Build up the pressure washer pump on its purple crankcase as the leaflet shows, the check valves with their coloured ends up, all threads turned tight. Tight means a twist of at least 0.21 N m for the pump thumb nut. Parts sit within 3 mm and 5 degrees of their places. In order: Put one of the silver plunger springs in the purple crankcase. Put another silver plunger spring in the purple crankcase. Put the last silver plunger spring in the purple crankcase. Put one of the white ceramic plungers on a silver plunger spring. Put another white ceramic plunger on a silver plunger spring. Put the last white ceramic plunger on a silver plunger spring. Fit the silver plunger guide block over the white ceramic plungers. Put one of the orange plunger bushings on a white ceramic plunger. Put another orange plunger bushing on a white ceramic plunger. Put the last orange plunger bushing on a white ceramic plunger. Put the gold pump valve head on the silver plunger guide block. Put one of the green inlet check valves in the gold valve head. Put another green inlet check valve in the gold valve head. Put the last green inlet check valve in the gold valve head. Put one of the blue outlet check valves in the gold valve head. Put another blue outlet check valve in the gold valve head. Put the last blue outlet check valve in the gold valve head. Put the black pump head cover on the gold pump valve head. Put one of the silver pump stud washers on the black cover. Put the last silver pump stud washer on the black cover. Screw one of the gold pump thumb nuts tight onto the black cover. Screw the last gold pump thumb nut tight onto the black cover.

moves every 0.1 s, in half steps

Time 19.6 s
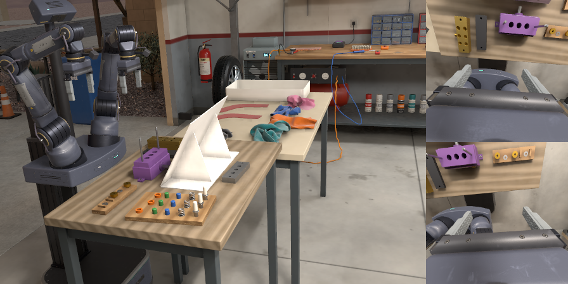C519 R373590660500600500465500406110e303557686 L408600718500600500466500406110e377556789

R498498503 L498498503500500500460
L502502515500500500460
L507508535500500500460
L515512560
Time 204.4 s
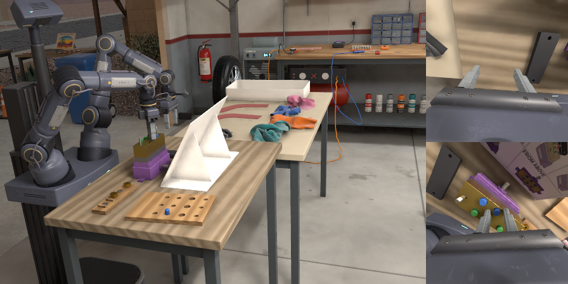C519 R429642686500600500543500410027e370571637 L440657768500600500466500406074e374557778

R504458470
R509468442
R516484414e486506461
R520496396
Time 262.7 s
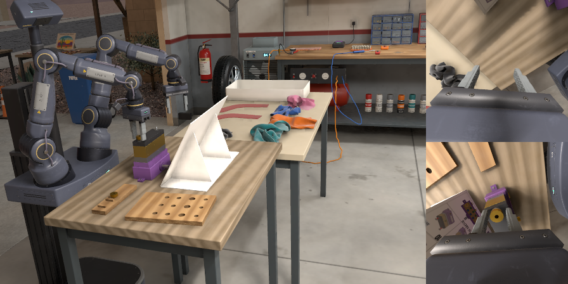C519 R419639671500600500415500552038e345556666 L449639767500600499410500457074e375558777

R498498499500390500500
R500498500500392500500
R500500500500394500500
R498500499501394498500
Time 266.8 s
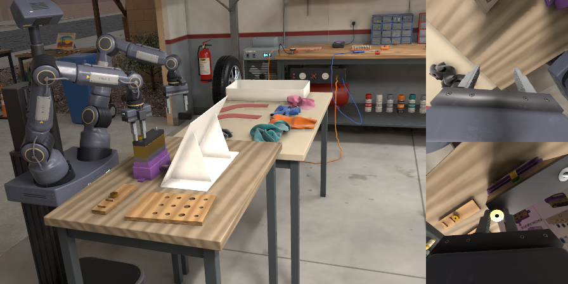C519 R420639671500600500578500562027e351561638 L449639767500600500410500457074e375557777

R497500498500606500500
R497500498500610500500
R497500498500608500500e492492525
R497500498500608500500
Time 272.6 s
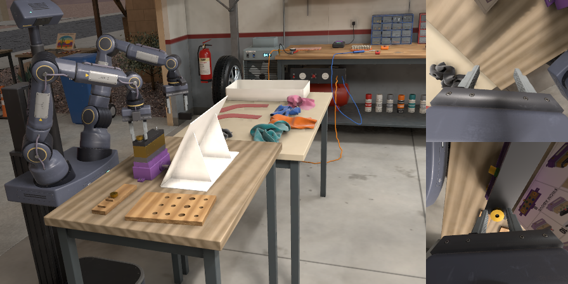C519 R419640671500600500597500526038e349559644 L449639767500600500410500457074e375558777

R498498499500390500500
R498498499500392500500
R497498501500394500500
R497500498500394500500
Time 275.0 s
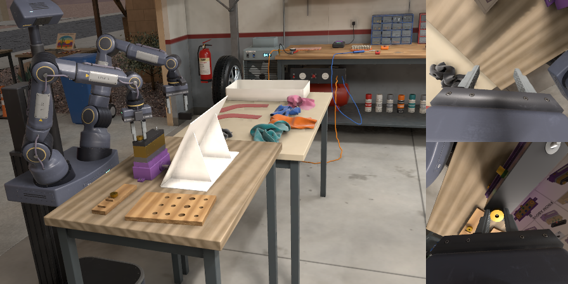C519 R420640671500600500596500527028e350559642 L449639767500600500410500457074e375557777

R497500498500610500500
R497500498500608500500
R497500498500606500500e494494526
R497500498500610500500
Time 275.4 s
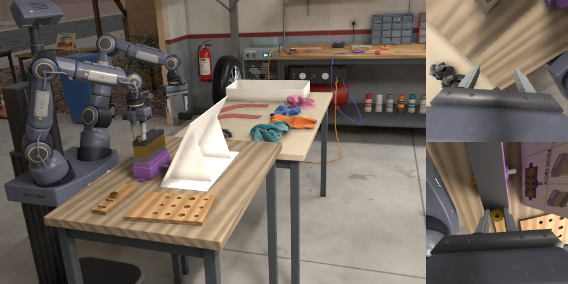C519 R420640671500600500586500448028e348558646 L449639767500600500410500457074e375557777

R497500498500608500500
R495500497500608500500
R495500497500606500500
R495500497499608502500
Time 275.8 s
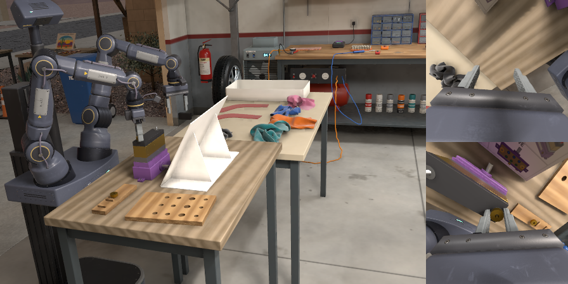C519 R420640671501600500522500403028e347557651 L449639767500600500410500457074e375557777

R494500499499608502500
R494500499500608500500
R496500500500608500500
R496500500500610500500
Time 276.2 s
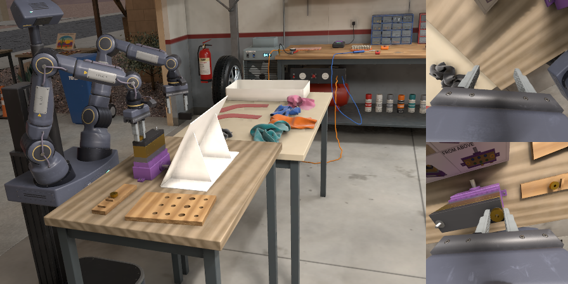C519 R420640671500600500444500417028e347556655 L449639767500600500410500457074e375557777

R496500500500608500500e497498533
R496500500502606501500
R496500500502606501500
R496500500500608500500
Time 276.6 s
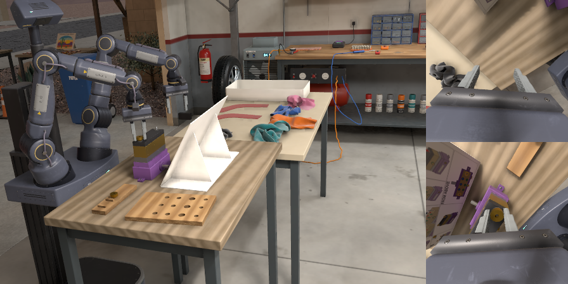C519 R420640671500600500402500482028e346556662 L449639767500600500410500457074e375557777

R496500500500608500500
R496500500500610500500
R497500501500608500500
R497500501500608500500e501506545
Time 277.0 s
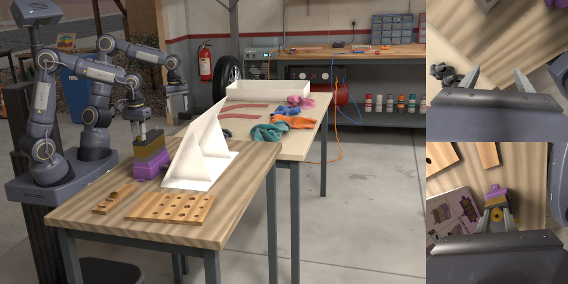C519 R419640671500600500420500560028e345556669 L449639767500600500410500457074e375557777

R497500501500608500500
R497500501500606500500
R498500499500602500510e503512553
R498500499500568500500e504512549
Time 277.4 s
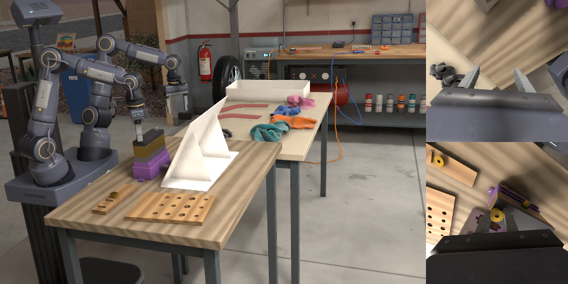C519 R419640671500600500482500598028e345558679 L449639767500600500410500457074e375557777

R498500499500532500500
Re502506515
hold
hold
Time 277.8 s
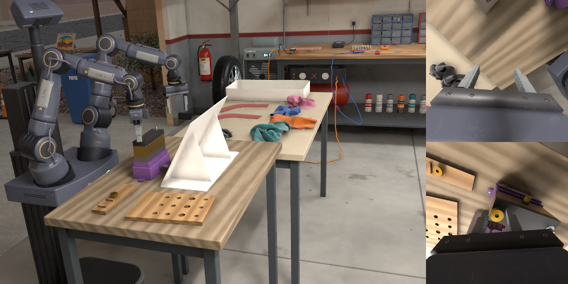C519 R419640671500600500491500600038e345559684 L449639767500600500410500457074e375557777

hold
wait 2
R497498498500456500500
R497498498500412500500
R497498498500398500500
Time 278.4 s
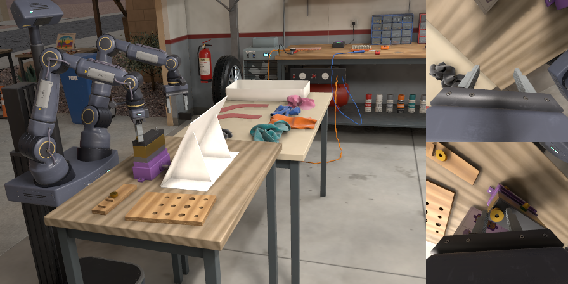C519 R419640671499600500459500591038e345558679 L449639767500600500410500457074e375557777

R498500499500396500500
R498500499501392498500
R498498499501394498500
R496498500500394500500
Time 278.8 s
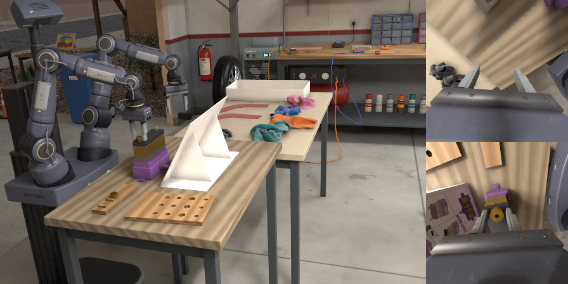C519 R419640671500600500406500535038e345556670 L449639767500600499410500457074e375557777

R498498499500396500500
R498498499500394500500
R497500498500396500500
R497500498500392500500
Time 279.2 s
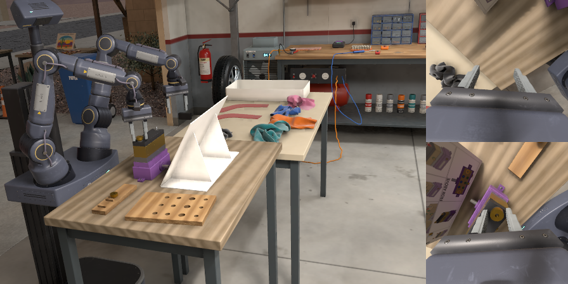C519 R420640671500600500409500458038e346556662 L449639767500600499410500457074e375557777

R497500498500394500500
R497498498500394500500e503502479
R497498498500394500500
R498498499500396500500
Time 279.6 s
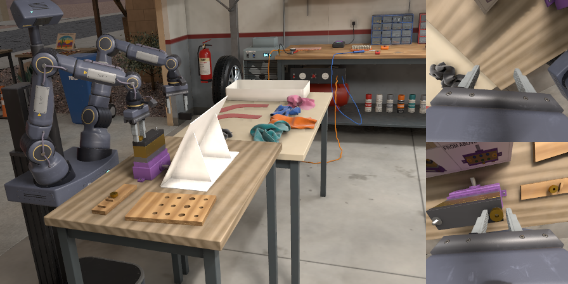C519 R419640671500600499468500405038e346556656 L449639767500600499410500457074e375558777

R498500499500396500500
R496500500500396500500
R496498500500396500500
R497498498500396500500
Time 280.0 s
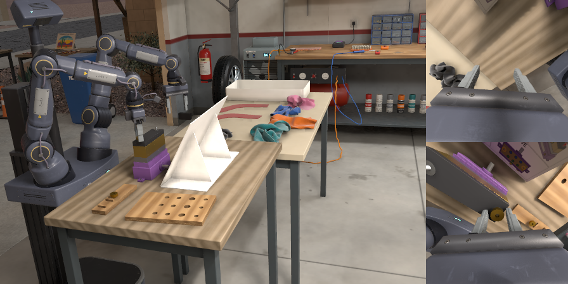C519 R419640671500600500545500411038e347557651 L449639767500600499410500457074e375558777

R497500498500396500500
R497500498500394500500
R498498499500394500500
R498498499500396500500e505504487
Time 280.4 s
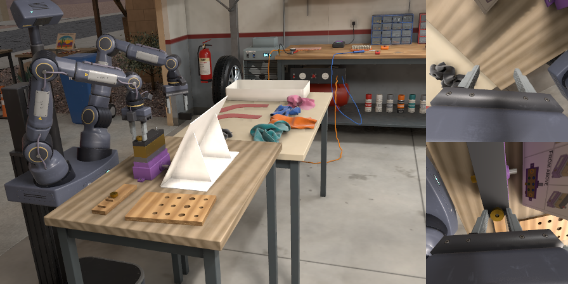C519 R420640671500600500595500469038e349558646 L449639767500600500410500457074e375558777

R497498498500394500500
R497500498500392500500
R497500498500394500500
R497498498500394500500
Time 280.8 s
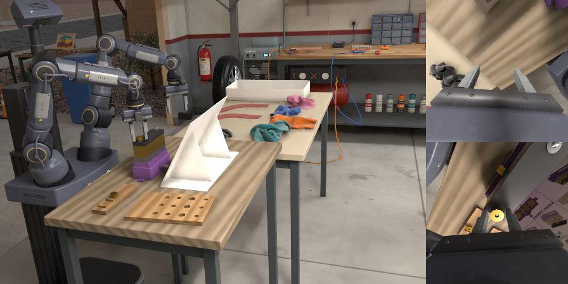C519 R420640671500600500589500546038e350559643 L449639767500600500410500457074e375558777

R497498501500394500500
R497500501500394500500
R498500499501394498500
R497498498503396499500
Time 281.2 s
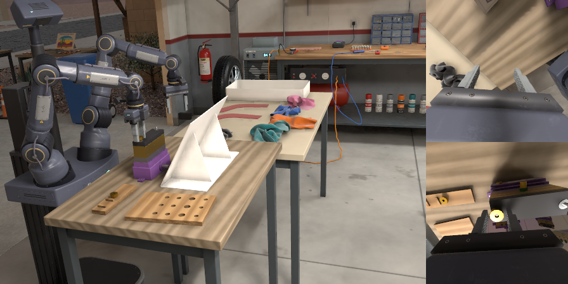C519 R420640671500600500529500596038e351561638 L449639767500600500410500457074e375558777

R497498498500400500481e504504489
R497500498500432500500
R497500501500466500500
hold
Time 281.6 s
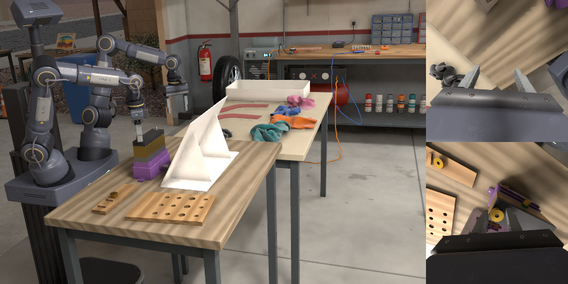C519 R420640671500600500478500598038e352561636 L449639767500600500410500457074e375557777

R497498498500498500500
hold
hold
hold
hold
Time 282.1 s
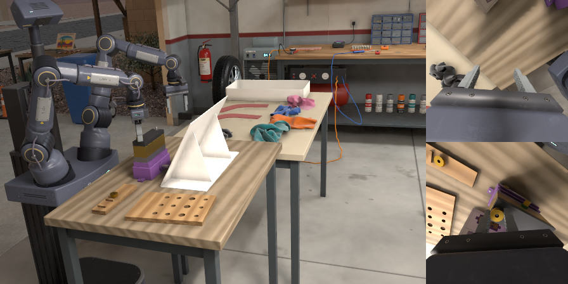C519 R420640671500600500477500597028e352561636 L449639767500600500410500457074e375557777

R496498500500546500500
R496498500500592500500
R496498500500608500500
R497498498500610500500
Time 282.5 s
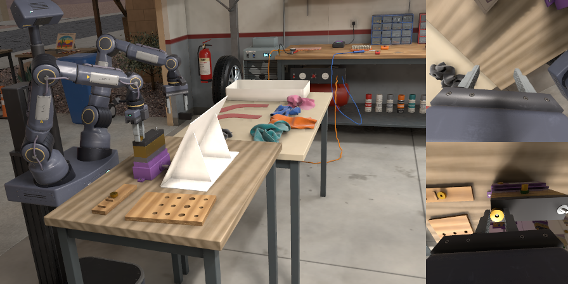C519 R420640671500600500539500592028e351560639 L449639767500600500410500457074e375557777

R497498498500610500500
R497498498500612500500
R497498498500610500500
R497498498500610500500
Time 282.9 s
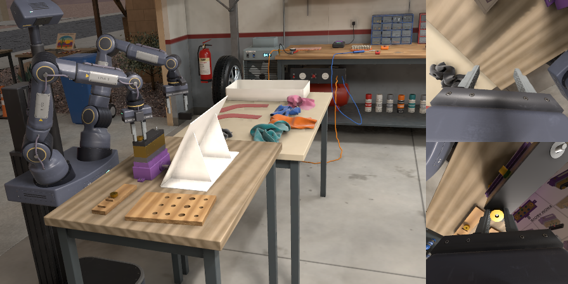C519 R420640671500600500594500534028e350559642 L449639767500600500410500457074e375557777

R497498498500610500500e494492526
R497498498500610500500
R497498498500608500500
R497498498500608500500
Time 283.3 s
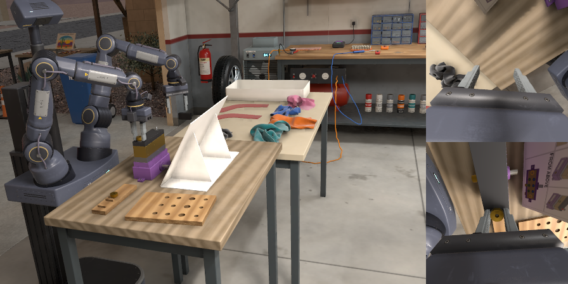C519 R420640671500600500589500454028e348557647 L449639767500600500410500457074e375557777

R497498498500608500500
R497498498500610500500
R497498498500608500500
R497498498500610500500
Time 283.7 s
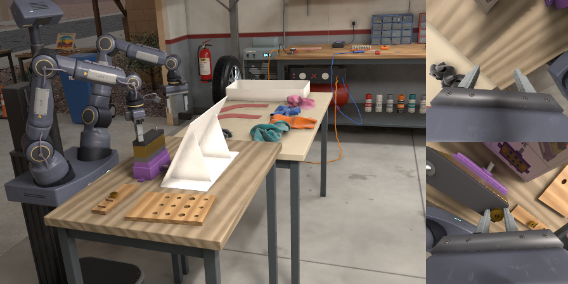C519 R420640671500600500527500404028e347557651 L449639767500600500410500457074e375557777

R497498498500608500500
R497498498500610500500e498498531
R497498498500608500500
R497498498500612500500
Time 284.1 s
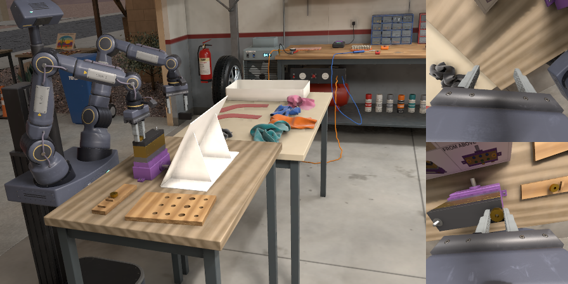C519 R420640671500600500447500415028e346556657 L449639767500600500410500457074e375557777

R497498498500610500500
R497498498500608500500
R497498498500610500500
R497498498500610500500
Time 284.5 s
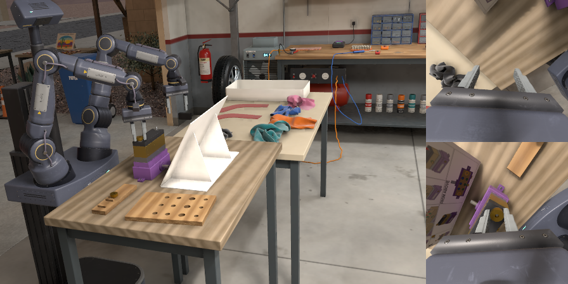C519 R420640671500600500402500480028e346556663 L449639767500600500410500457074e375557777

R497498498500608500500e499502541
R497498498500604500500
R497498498500578500500
R497498498500552500500
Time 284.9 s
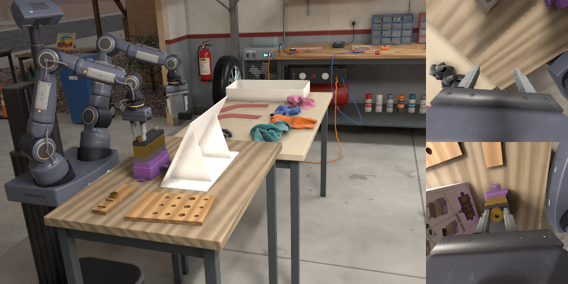C519 R420640671500600500411500545028e345556671 L449639767500600500410500457074e375557777

R497498498500538500500
R497498498500534500500
R497498498500534500500
R497498498500534500500
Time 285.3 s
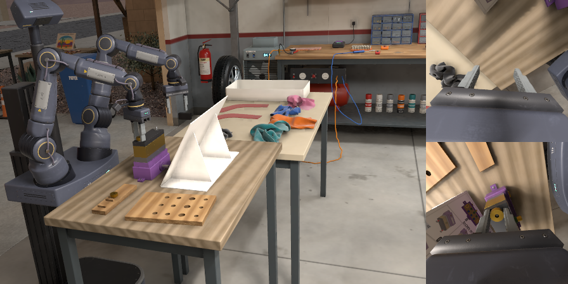C519 R420640671500600500425500567028e345557674 L449639767500600500410500457074e375557777

R497498498500536500500
R497498498500534500500
R497498501500528500500
R497498501500518500500
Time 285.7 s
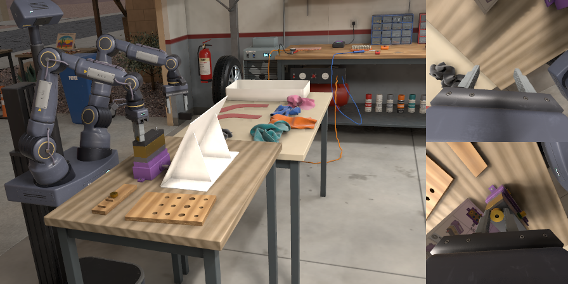C519 R419640671500600500441500581028e345557676 L449639767500600500410500457074e375557777

R498498499500512500500
R498498499500512500500
R497498498500512500500
R497498498500514500500
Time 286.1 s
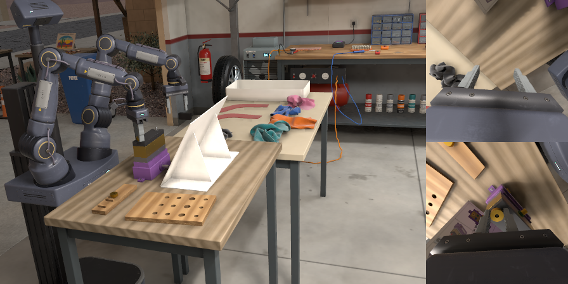C519 R419640671500600500449500586028e345557677 L449639767500600500410500457074e375557777

R497498498500522500500
R498498499500530500500
R498498499500534500500
R498498499501534498500
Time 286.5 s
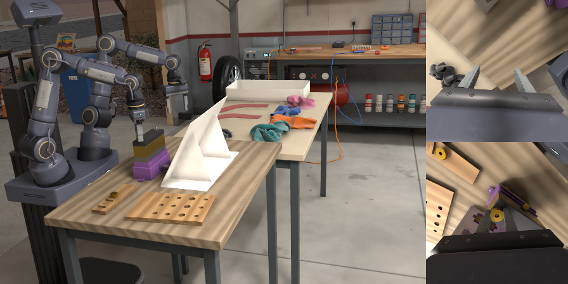C519 R420640671499600500469500595026e346558680 L449639767500600500410500457074e375557777

R497498498500536500500
R497498498500500500500
hold
hold
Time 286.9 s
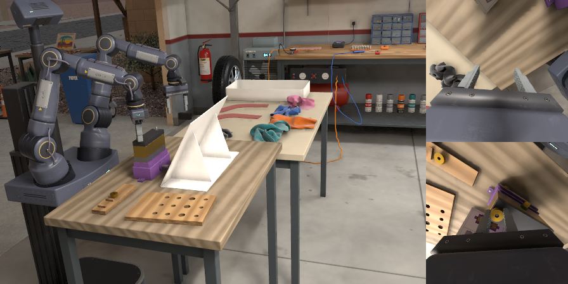C519 R419640671500600500473500596026e345558680 L449639767500600500410500457074e375557777

hold
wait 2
R497498498500506500500
R497498498498512499500
R498498499498512499500
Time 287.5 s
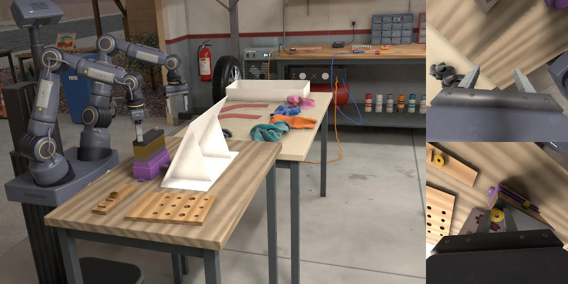C519 R419640671500600500476500597026e345558681 L449639767500600500410500457074e375557777

hold
hold
R498498499501502498514
hold
hold
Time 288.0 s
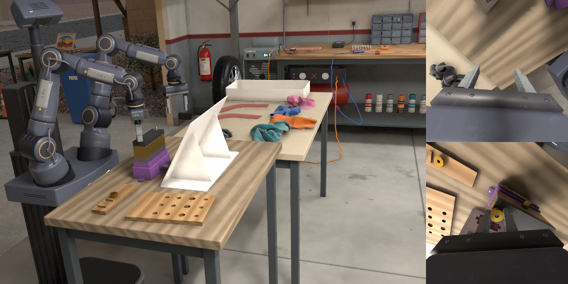C519 R420640671500600500477500597033e345558681 L449639767500600500410500457074e375557777

R497500498500502500500
hold
hold
hold
R498490499
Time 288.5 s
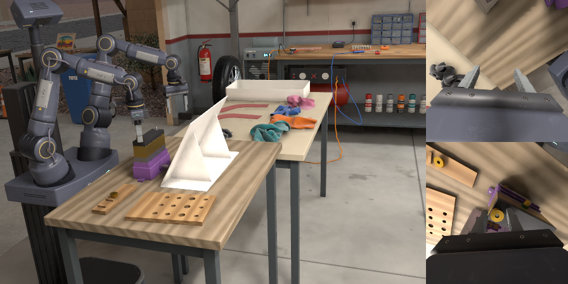C519 R419640671500600500478500598040e345558681 L449639767500600500410500457074e375557777

R498482499
R496476500
R493474496500496500500
R487480490500486500500
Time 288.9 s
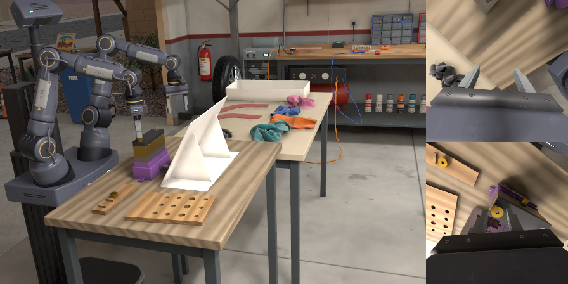C519 R419635670500600500476500597040e344558680 L449639767500600500410500457074e375557777

R480488486500476500500
R475498480500462500500
R470504475500450500500
R470512468500440500500
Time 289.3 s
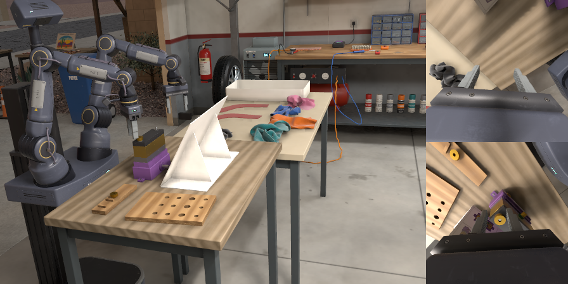C519 R414635666500600500447500585040e339555674 L449639767500600499410500457074e375557777

R470518464500430500500
R471522459500420500500
R473524456500414500500
R476528451500406500500
